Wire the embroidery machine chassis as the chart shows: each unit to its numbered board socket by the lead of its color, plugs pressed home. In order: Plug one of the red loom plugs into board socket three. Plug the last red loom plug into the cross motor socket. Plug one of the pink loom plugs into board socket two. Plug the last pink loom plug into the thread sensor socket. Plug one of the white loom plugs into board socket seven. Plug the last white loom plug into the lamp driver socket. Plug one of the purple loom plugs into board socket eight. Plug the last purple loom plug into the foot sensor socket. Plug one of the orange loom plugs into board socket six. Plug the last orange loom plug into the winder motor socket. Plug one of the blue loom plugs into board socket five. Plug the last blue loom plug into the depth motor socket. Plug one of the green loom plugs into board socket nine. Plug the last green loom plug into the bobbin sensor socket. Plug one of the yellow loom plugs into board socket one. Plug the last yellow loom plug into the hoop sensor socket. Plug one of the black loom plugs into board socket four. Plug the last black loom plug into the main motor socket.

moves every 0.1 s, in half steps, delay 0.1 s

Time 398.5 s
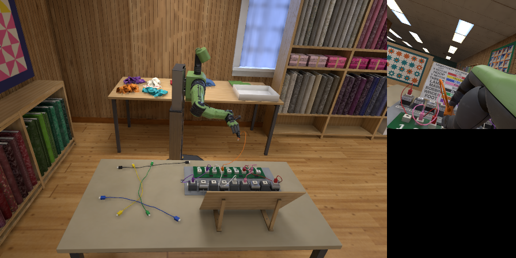C528 R589698603529570435490435425005t515533624i515561626m507545563r490543556e515658621

hold
hold
hold
B503500497
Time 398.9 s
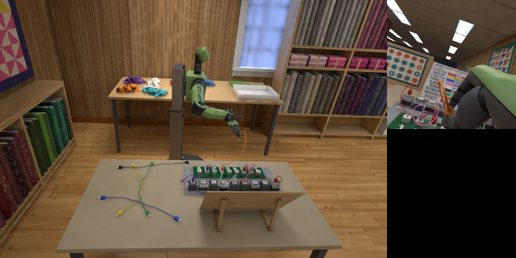C528 R589698603529570435490434425005t515533624i515561626m507545563r490543556e515658621

B510500487
B520499472
R503502500500500500500 B530499458
R501502499 B539498448
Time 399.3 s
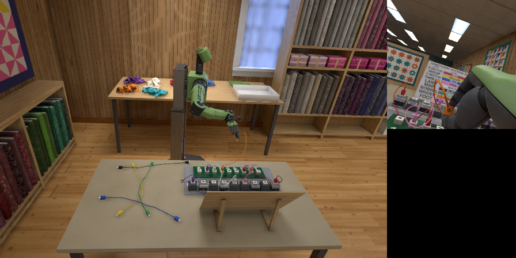C528 R586698597526570433485434426005t515533624i515561626m507545563r490543556e514658620

B546498439
B550497432
B553496427
R499500499 B555496426
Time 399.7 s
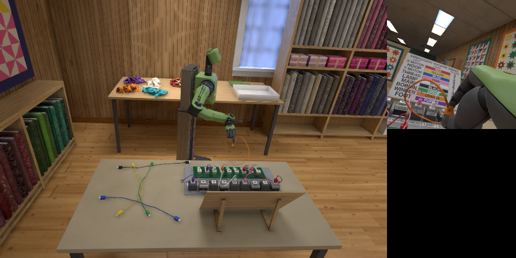C528 R576698581512570429471434430005t515533624i515561626m507545563r490543556e510658617

B554496430
B550497433
R497500500500500500500 B545497439
R496498501 B539498447
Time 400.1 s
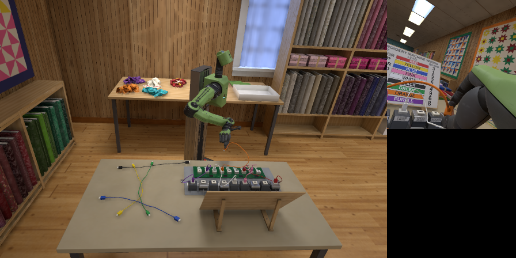C528 R561699564497570428457434438005t515533624i515561626m507545563r490543556e504658614

B531498459
B522499472
R500498503 B512499486
R500496503
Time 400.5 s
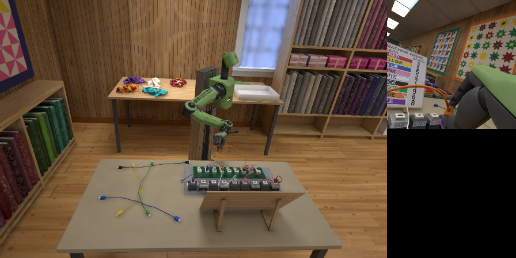C528 R551699557488570429450434443005t515533624i515561626m507545563r490543556e500658613

hold
hold
hold
hold
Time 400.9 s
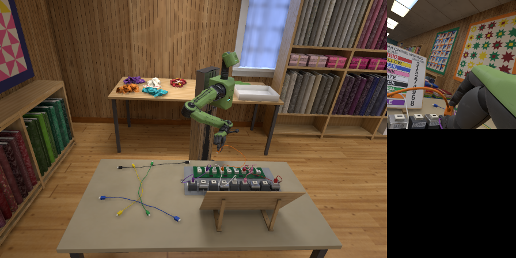C528 R551698557489570429450434443005t515533624i515561626m507545563r490543556e500658613

hold
hold
R500502500501494513500
R499504493503490527500
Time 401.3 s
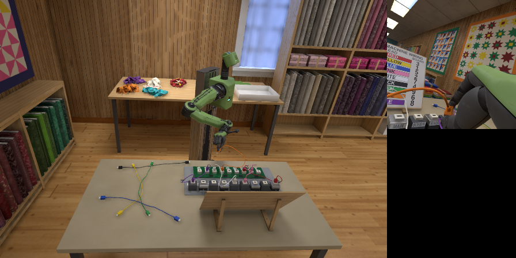C528 R551698557488570429451434443005t515533624i515561626m507545563r490543556e500658613

R494496470502494531500
R482482446498502527500
R465460425491516508500
R450442415485528487500
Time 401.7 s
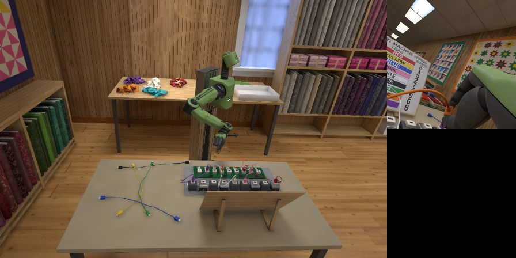C528 R547696549475566429466425443005t515533624i515561626m507545563r490543556e502652611

R435440416484536471500
R429448424484538463500
R428462436486538459500
R431476444490536457500
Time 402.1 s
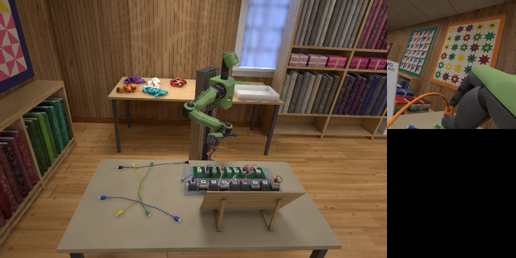C528 R533684531470564429437431463005t515533624i515561626m507545563r490543556e501659613

R439492450494534456500
R449510457497532453500
R466526461500530450500
R484542466504526449500
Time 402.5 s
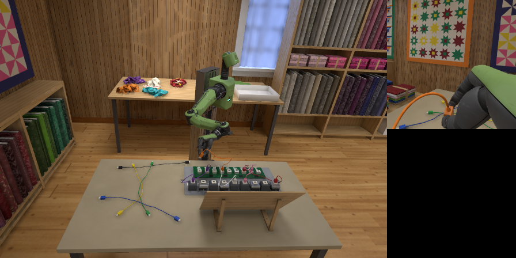C528 R521684520477572435411457485005t515533624i515561626m507545563r490543556e506671612

R508560468509522451500
R526572473510516455500
R526576484507510472500
R516570493502506487500
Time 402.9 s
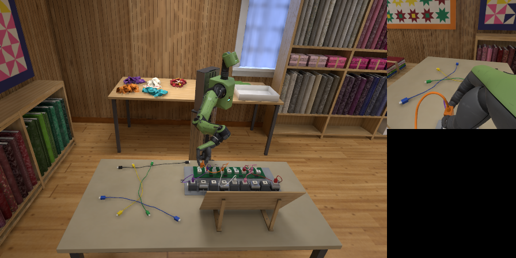C528 R525700514495582443400492497005t515533624i515561626m507545563r490543556e523681608

R506542500
R501514501
R501500501500500500500
hold
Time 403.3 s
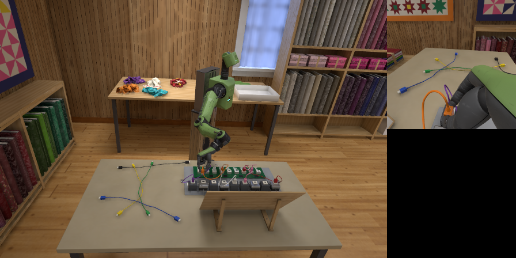C528 R525706514496582443400494498005t515533624i515561626m507545563r490543556e524683609

hold
hold
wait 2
R503510492497498497500
R506522483495496494500
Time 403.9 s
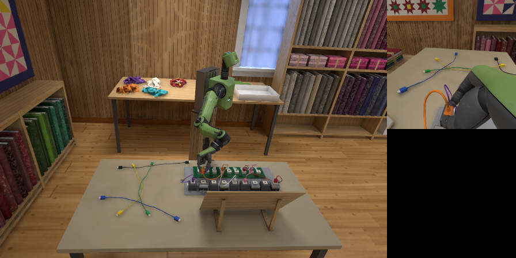C528 R525707513497582442400495498005t515533624i515561626m507545563r490543555e524683609

R506532483495496494500
R505534487496496496500
R502532493
R500524500
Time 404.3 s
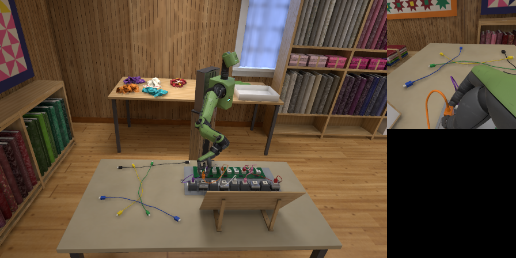C528 R526713510501580440400498496005t515533624i515561626m507545563r490543556e525685609

R499514501
R500504500
hold
hold
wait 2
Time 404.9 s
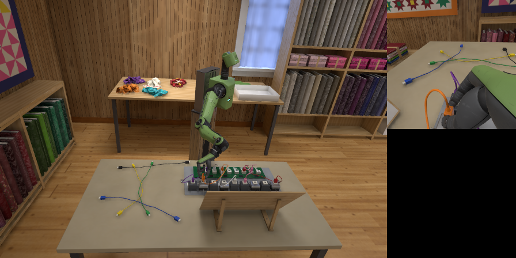C528 R526715510501580440400498495005t515533624i515561626m507545563r490543556e526686609

R500498500
hold
Rt501512496i502486495
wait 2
R501502499499500499500t502517495i503483494
R501506499
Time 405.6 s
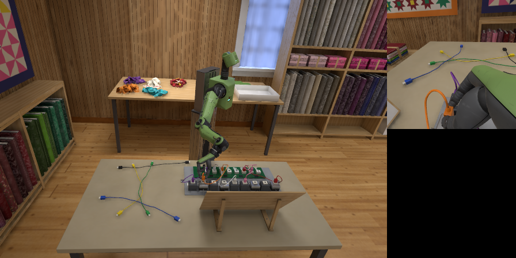C528 R526715510501580440400498495005t515532624i516560625m507545563r490543556e526686609

R501510499500498500500t502518494i503482493
R501510501
R503508503
R504504504
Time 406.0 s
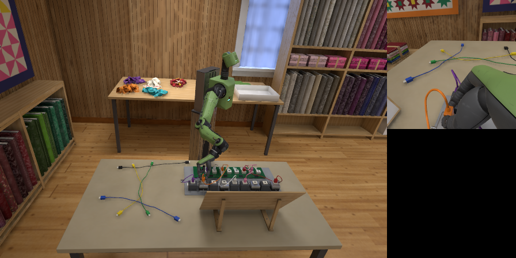C528 R527717510502580440400498494005t515533624i516560625m507545563r490543556e526687610

R505504506
R507504507
R507504507
R505502506500500500500
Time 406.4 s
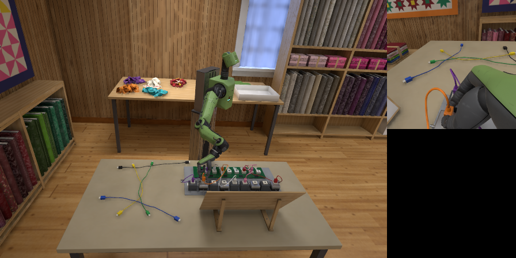C528 R527717511502580440400498495005t516533624i516560625m507545563r490543555e525687610

R501502504
R499502501501500501500
R499504499
R499504496501498499500
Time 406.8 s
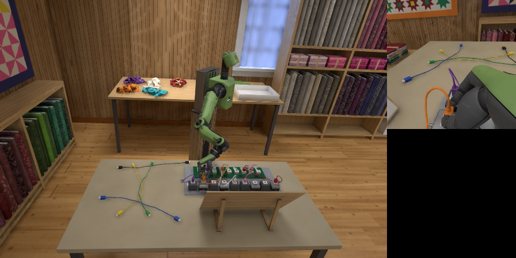C528 R527717512501580440400497495005t516533624i516560625m507545563r490543556e525688610

R499506493
R500510494500496500500
R500510497
R500512500t500517494
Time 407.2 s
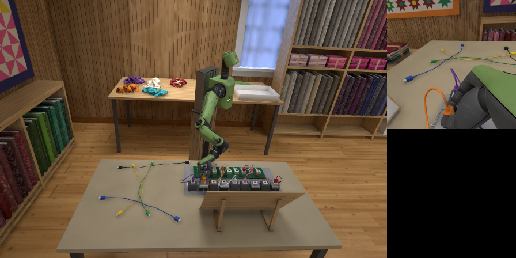C528 R527718510502580440400498493005t516533624i516560625m507545563r490543556e525687610

R501512499501498501500
hold
hold
R499514499t500521493i504479492
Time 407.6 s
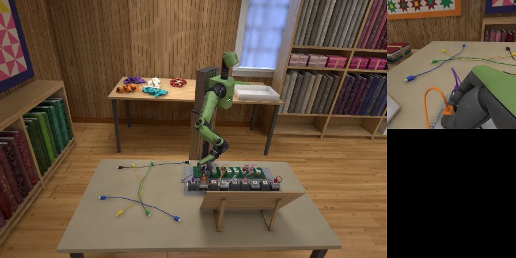C528 R527718510502580439400497492005t516533624i516560625m507545563r490543556e525688610

R499516499501498501500t502531487i506470485r500500501
R500518500501496501500t502533485i506468483
R499520499501496501500
R499524499503496503500
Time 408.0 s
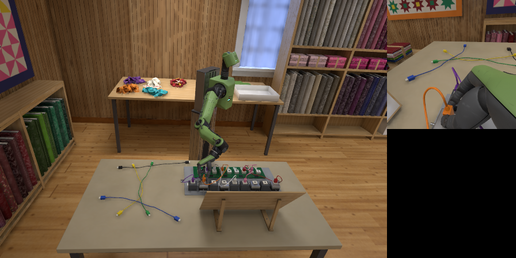C528 R527718510502579439401496491004t517533624i516560625m507545563r490543556e525688611

R499526499503494503500
R500530497
R500526497501496501500
hold
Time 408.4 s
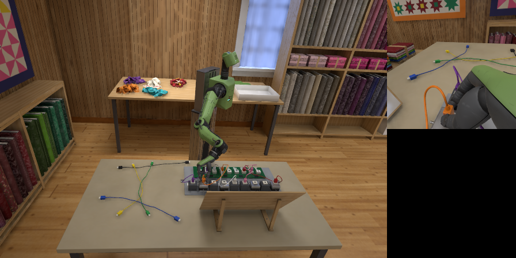C528 R527720510503579439401494488004t517534624i516560625m507545563r490543556e524689611

hold
R500514497504504499500t501525490i504475489r500500499
R499504499504508496500t500509497i501491497r500500499
R500504497t500499500i499501500r500500501
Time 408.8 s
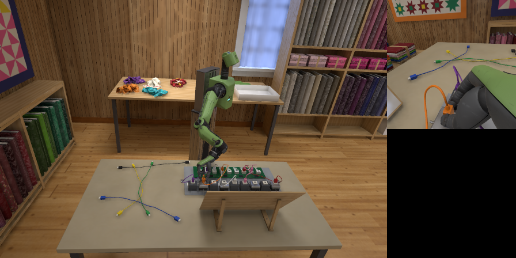C528 R527720511503579439401494488004t518534624i516560625m507545563r490543556e524689611

R500504497500502497500t500498500i499502500r500500501
Rt501497500i500503500
Rt501496500i500503500
R499500501500500500500t499495500i500504500m500499505r500498504
